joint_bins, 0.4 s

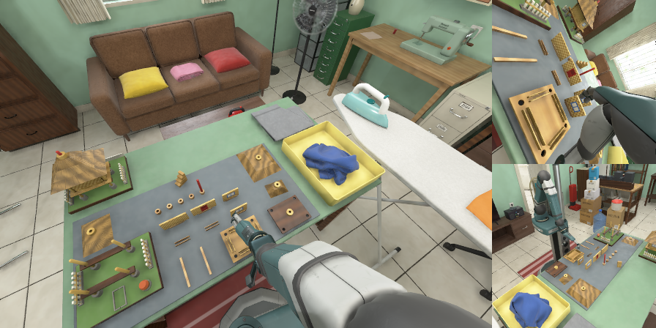R joints -93 23 142 -25 -28, 40 419 108, 28 13 -95, -42 91 0, 96, tips 15 -32 111, 21 125 111, 4 126 112. Torso joints 655. Base. Head 72 54. Camera -37 242 803, 18 55 -81, 95 -32 0

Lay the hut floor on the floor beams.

121 143 114 136 184 255 128 132 130 128 125 130 128 126 129 128 128 128 128 128 128
